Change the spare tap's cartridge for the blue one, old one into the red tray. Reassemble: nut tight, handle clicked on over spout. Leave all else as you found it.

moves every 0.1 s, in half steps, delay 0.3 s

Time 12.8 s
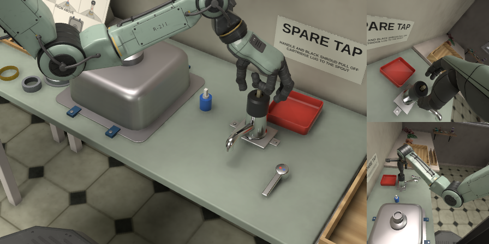C544 R543711493500600500593500463069t519512648i531600650m508600650r487548579e431669477

hold
hold
hold
R500502500t500504500i500496500m500497500
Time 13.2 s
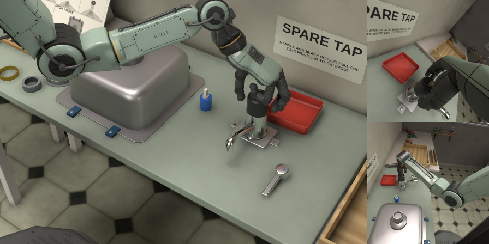C544 R543716493500600500593500463069t519512648i531600650m508600650r487548579e431669477

R501504502t500506500i500495500m500495500
Ri500495500m500495500
Rt500504500i500495500m500495500
Rt500504500i500495500m500495500
Ri500495500m500495500
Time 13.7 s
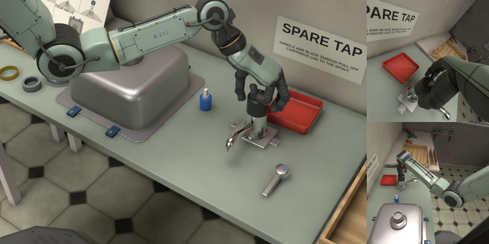C544 R543716493500600500593500463061t519516648i531596650m508597650r487548579e431669477

Rt500504500i500495500m500495500
Rt500504500i500495500m500495500
Rt500502500i500499500m500499500
R497496499t501508499i499497499m500498499r500500498
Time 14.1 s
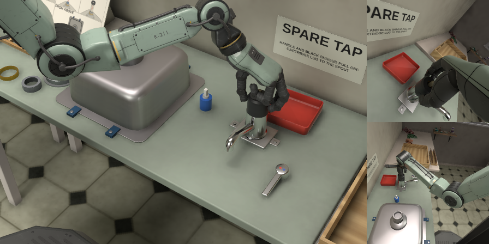C544 R543716493500600500593500463052t519520649i531591650m508592650r487548579e431669477

R497482499t501514498i499495499m500495498r500500496
R500462500t501516498i499493499m500493498
R503438501t501516498i499491499m500492498r500500496
R498422501r500500497
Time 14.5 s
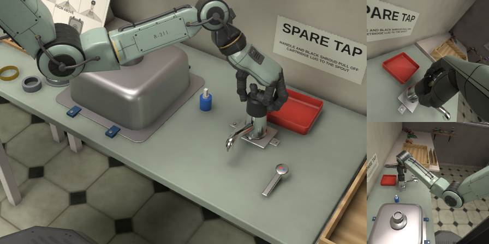C544 R543716493500600500593500463050t519520649i531589650m508590650r487548579e431669477

R488418499r500500497
R471432497r500501497
R444480493
R421534491r500501497
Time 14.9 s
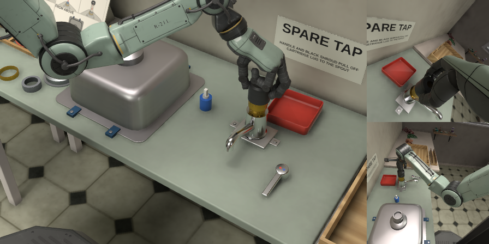C544 R542701493501600500593500463048t520522649i531589650m508590650r487549573e433668477

R416564489
R421574491r500501497
R427580490
R432582490
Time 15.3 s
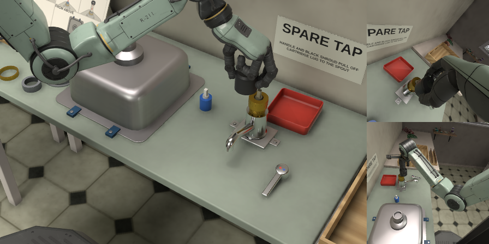C544 R529701492500600500593500463048t520522649i531589650m508590649r487550570e419673474

R436586493r499501499
R440586493
R454582494
R471574497
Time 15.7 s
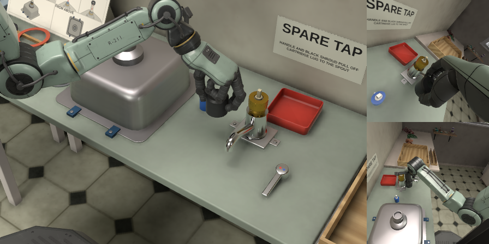C544 R515716490500600500593500463048t520522649i531589650m508590649r487551568e406677470

R487554497
R497530499
R500514500
hold
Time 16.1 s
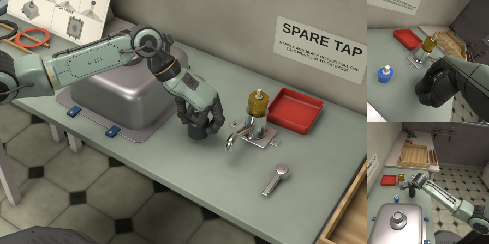C544 R505735489500600500593500463048t520522649i531589650m508589649r486551567e394679467

hold
R498506501
hold
R499506498
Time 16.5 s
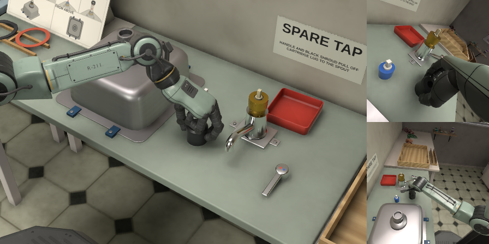C544 R505738489500600500593500463048t519522649i531589650m508589649r486551567e394679467

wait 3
R498504501t500508499i500496499m500496499
R498502501t501500500i500499500m500499500
Rt500499500i500501500m500501500
hold
Rt499500500i500501500m500501500
Rt500499500i500502500m500502500
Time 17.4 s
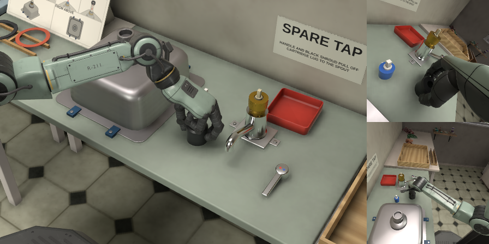C544 R505738489500600500593500463050t520520649i531589650m508590650r486551567e394679467

Rt500495500i500506500m500505500r500500501
R500496500t500492500i500509500m500509500r500498506
R500472500t500494500m500507500r501497508
R501444497r501497508
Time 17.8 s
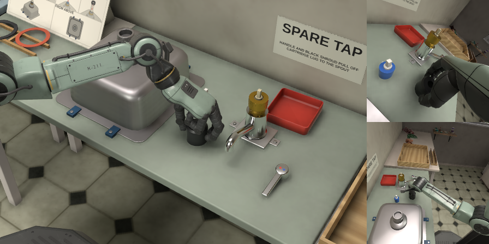C544 R505738489500600500593500463053t519519649i531591650m508592650r486551567e394679467

R513426486500498500500r501499506
R530422476500496500500r500500504
R556426478500494500500r500500503
R579430487498494501500r500500502
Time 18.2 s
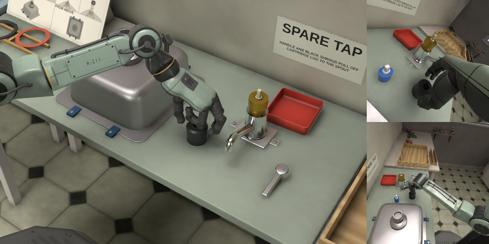C544 R505730488500600500593500463068t519513649i531599650m508600650r487548576e394679467

R589438499498494501500
R593446511500492500500
R594456521500492500500
R592468529500494500500
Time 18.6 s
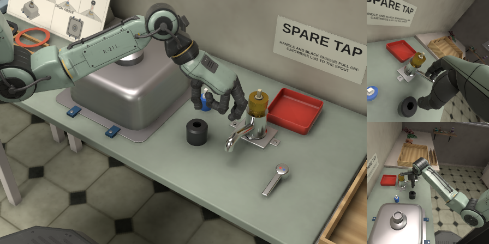C544 R519714484500600500595500467068t519512649i531600650m508600650r487548580e405677469

R570504536500496500500
R543538536499496498500
R517552525
R503546510501500497500
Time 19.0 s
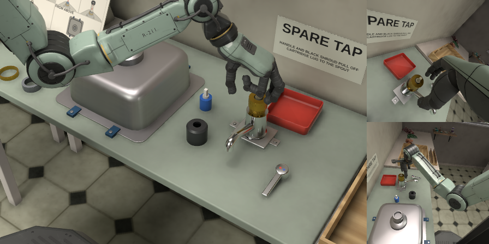C544 R539705489499600500596501472068t519512649i531600650m508600650r487548580e426671473

R496528502
R497510499
hold
hold
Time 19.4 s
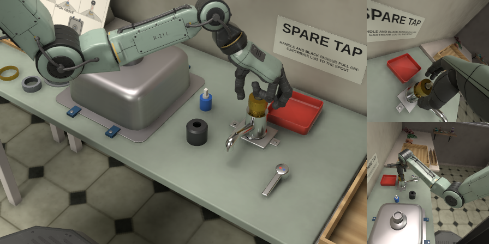C544 R543715493499600500596501474068t519512649i531600650m508600650r487548580e430669476

hold
hold
R499500498500502500500t500503500i500497500m500497500
R500500500500504500500t500505500i500495500m500495500
Ri500495500
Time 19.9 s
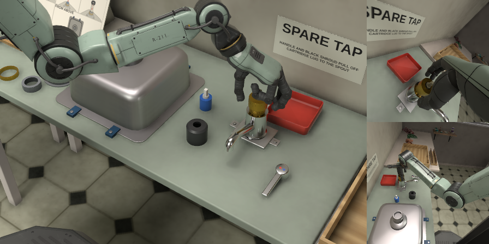C544 R543716493500600500596500473068t519512649i531600650m508600650r487548580e430669475

Rt500504500i500495500m500495500
Rt500504500i500495500m500495500
Rt500504500i500495500m500495500
Rt500504500i500495500m500495500
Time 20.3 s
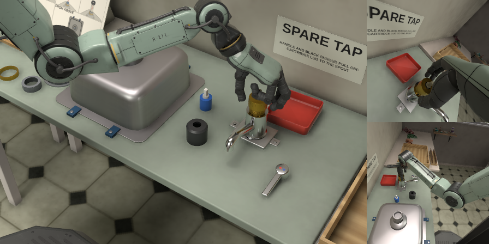C544 R543716493500600500596500472060t519516649i531595650m508596650r487548580e430669476

Rt500504500i500495500m500495500
Rt500504500i500495500m500495500
Rt500504500i500495500m500495500
Rt500505500i500498500m500501500
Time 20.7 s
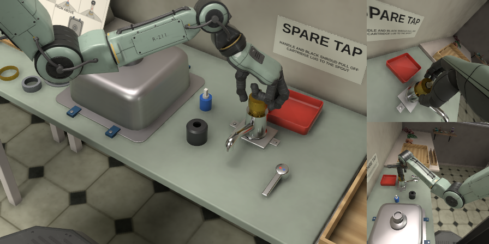C544 R543716493500600500596500472050t519520649i531589650m508590650r487548580e430669476

Rt500506499i499496499m500497499
Rt502521495i499490497m500490497r500501497
Rt503534490i498482495m499483494r500500496
Rt504538488i498480495m499482494
Rt504538487i497479494m499481493r500500497
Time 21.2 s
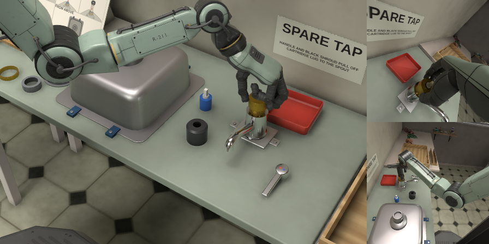C544 R543716493500600500596500472042t519524649i531585650m508586650r487548580e430669476

Rr500500497
R500500500500496500500r500500497
R500500500500478500500r500500497
R500500500500460500500r500501497
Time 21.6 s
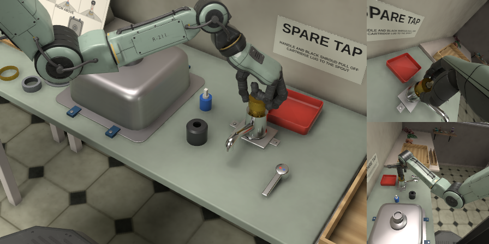C544 R543716493500600500596500472038t520527648i531584650m507584649r487549575e430669476

R500500500500448500500
R500500500500442500500t503538487r500501497
R500500500502440499500
R500500500502440499500
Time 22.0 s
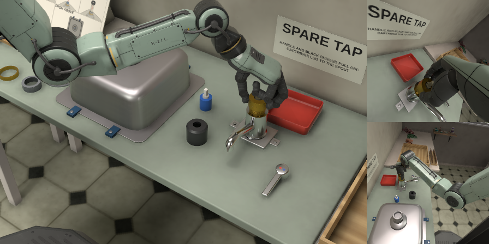C544 R543716493500600500600500493038t520527648i530584650m507584649r487549571e429670473

R500500500500440500500t502538487r499501498
R500500500501440502500
R500500500501446502500
R500500500500454500500
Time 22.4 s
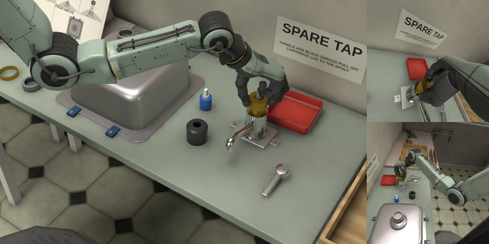C544 R543716493500600500595500532038t520527648i530584650m507584649r487550569e431669469

R500500500500472500500
hold
hold
R500500500500502500500t501532491i498482496m501484495r500501500
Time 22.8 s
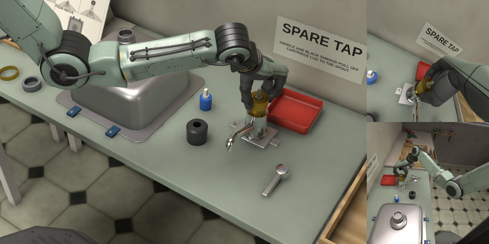C544 R543716493500600500574500567038t520527648i530584650m507584649r486551567e438666466

R500502500t500514497i499493498m500493498
R500502500500502500500t500499500i500501500m499500500r500499500
Rm499500500r500499500
R501504502498500501500i500501500m500501500
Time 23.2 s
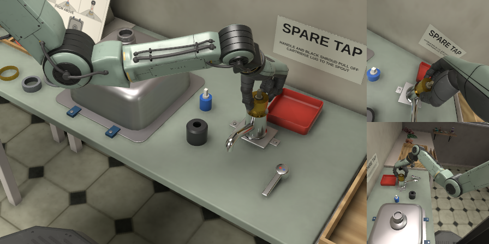C544 R543716493500600500572500570039t520526649i531584650m508584649r486551567e439665466

R505504504497500504500t501500500
R510506511495500507500t500499500i500502500m500502500
R518508518489498510500t500495500i500506500m500506500r500499502
R523512522486498512500t500494499i500509500m501509500r501499506
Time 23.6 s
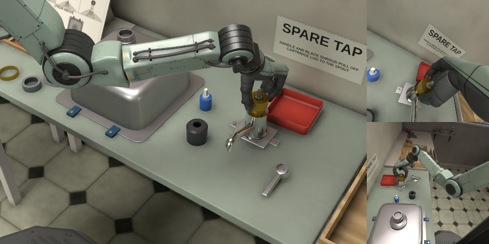C544 R543716493499600499572501569043t520524649i531586650m507586650r486550567e440665466

R525512523487498514500t500494499i500511500m501511500r500500508
R528508510493502508500t500496499i500511500m501512500r500500508
R532502497498506501500t499499500i500509500m501510500r500499506
R541498497501510497500t497503500m500505500r500499504
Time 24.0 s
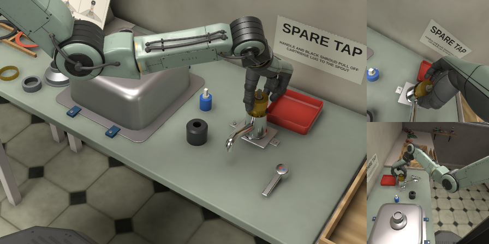C544 R545718496492599492571511569061t520512649i531591650m507591650r486549570e446660469

R550498506501512497500t497506500
R546500524499514498500t500508500r500500501
R531500538500514500500t504509501
R508500546500516500500t507508501
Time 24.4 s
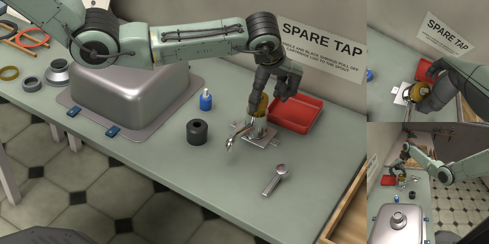C544 R552719495488599490574516565083t517501648i531603650m508604650r486549579e456653470

R488500542499516498500t510506501
R467502533499516498500t514502501
R455504517500516500500t515495501
R452508493500516500500t510489501
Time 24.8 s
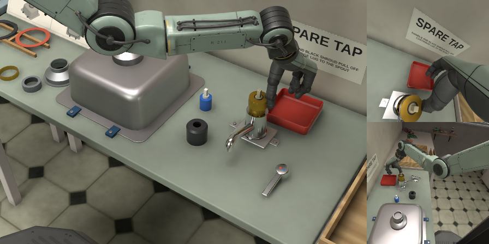C544 R559718501487599491579516559073t510511648i531604650m508604650r486549579e460649473

R460506471501516497500t503488501
R475504456502514499500t498488500
R493502447500514500500t495491500
R514500448500514500500
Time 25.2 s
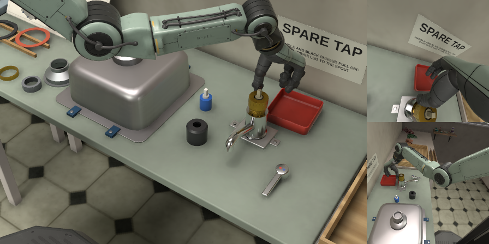C544 R551718505486599492585516550068t527517649i531604650m508604650r486549579e451656476

R532498457500514500500t492499500
R545498474500512500500t491505500
R551498494500512500500t491510500
R548496516499514498500t495513500
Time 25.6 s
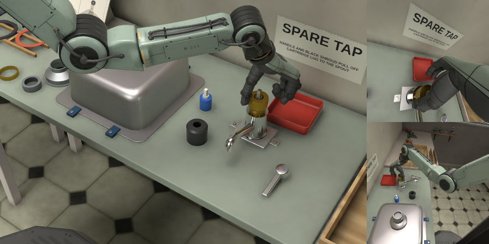C544 R549719496486599494590516540084t529500649i531604650m508604650r486549579e446660472

R535498534499514498500t502513501
R512498545500514500500t507511501
R491498548500516500500t511507501
R471502535499516498500t513499501
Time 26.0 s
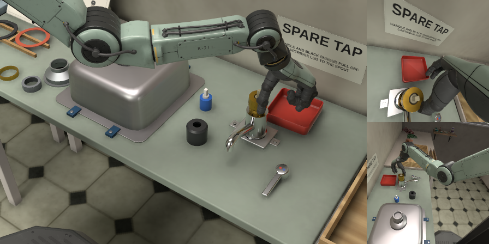C544 R559719493485599495594516530080t510505647i531604650m508604650r486549579e456653473

R455506518499516498500t511492501
R450508494500516500500t507488501
R453508475500516500500t501486501
R469506457500514500500t497488500
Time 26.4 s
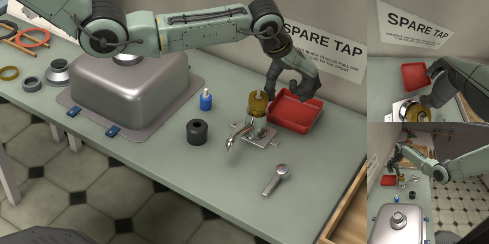C544 R559717501485599497596516522063t518521648i531604650m508604650r486549579e454653476

R486502446500514500500t493491500
R507500444500514500500
R525500451500512500500t490502500
R540498468500512500500t491508500
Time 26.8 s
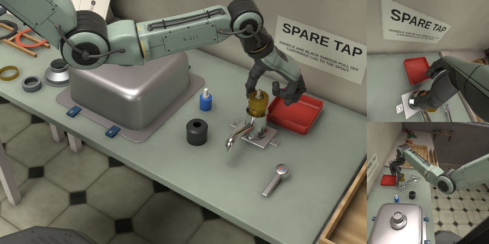C544 R550718498484599499598516511077t529507649i531604650m508604650r486549579e445661475

R548496489500512500500t495512500
R548496511499514498500t500513500
R537498528499516498500t505511501
R516498539499516498500t510508501
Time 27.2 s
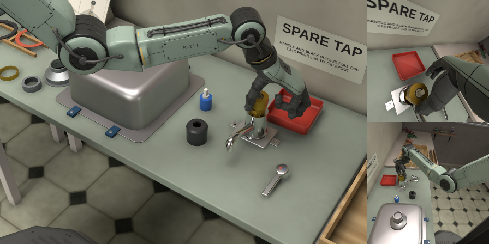C544 R553719487484599500599516501086t516498648i531604650m508604650r486549579e447660472

R494502546498514501500t513503502
R472504541498514501500t513496501
R456508527499516498500t510489501
R447508502499516498500t504486500
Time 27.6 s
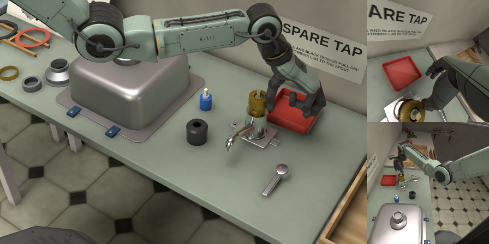C544 R561718492485599502598516490065t512519647i531604650m508604650r486549579e455653476

R448504482499514498500t499488500
R463502472500512500500t495492500
R476502470500510500500t494496500
R477494485497504490500t494500500
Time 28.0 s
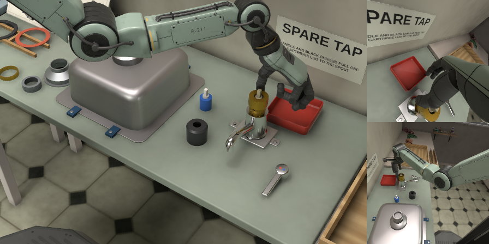C544 R554718497485599503597516481072t527512649i531604650m508604650r486549579e448658478

R470488502495500482500t494503500
R469488509494500480500t497504500
R476490506494500483500t499504500
R487494502
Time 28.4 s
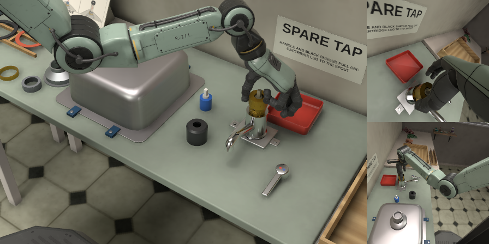C544 R547718492488599503596512474081t522504649i531604650m508604650r486549579e440664476

R498498501501500497500
hold
hold
hold
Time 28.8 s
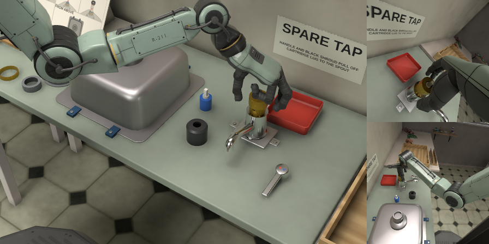C544 R543716493500600500596500474077t519508649i531604650m508604650r486549579e430669475

hold
hold
R500502500500502500500t500504500i500496500m500497500
R498500501500504500500t500505500i500495500m500495500
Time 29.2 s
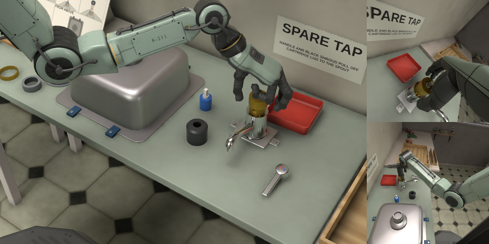C544 R543716493500600500596500474076t519508649i531604650m508604650r486549579e430669475

Rt500505500i500495500
Rt500505500i500495500m501495500
Rt500505500i500495500m501495500
Rt500504500i500495500m500495500
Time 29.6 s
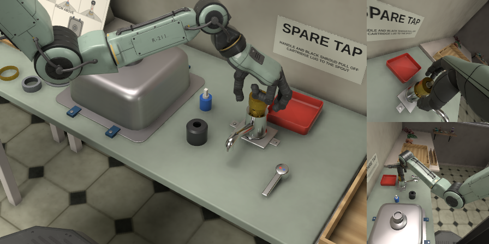C544 R543716493500600500596500472069t519512649i531600650m508600650r486549579e429669475

Rt500504500i500495500m500495500
R500500500t500504500i500495500m500495500
Rt500504500i500495500m500495500
Rt500504500i500495500m500495500
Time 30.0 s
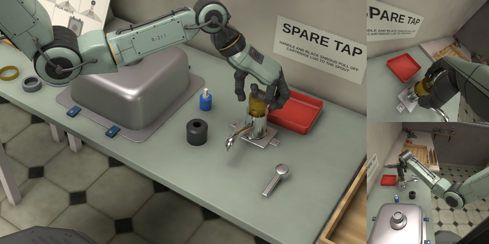C544 R543716493500600500596500472058t520517649i531594650m508594650r486549579e429669475

Rt500504500i500495500m500495500
Rt500504500i500495500m500495500
Rt500504500i500495500m500495500
Rt499500500i500499500m500499500
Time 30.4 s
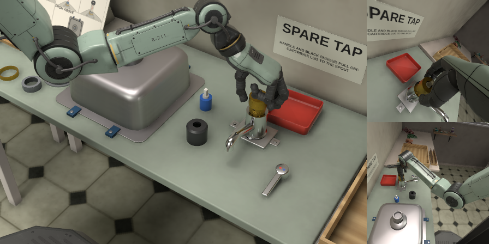C544 R542716493500600500596500472048t520521649i531588650m508589650r486549579e429669475

Rt500507499i500497499m500497499r500500499
Rt501514498i499494499m500494498r500500496
Rt502518496i499491498m499492497
R500500500500498500500t501517497r500500496
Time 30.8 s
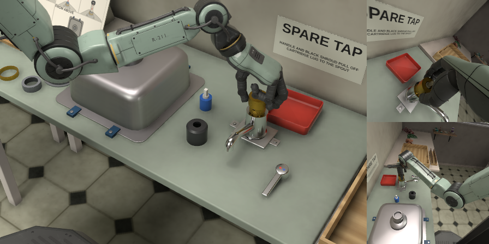C544 R543716493500600500596500472044t519523649i531585650m508586650r486549579e430669475

R500496500500488500500t501518497i499490498m500490497r500500497
R500492500500476500500r500501497
R500492500500462500500i499490498r500501497
R500496500500450500500r500501497
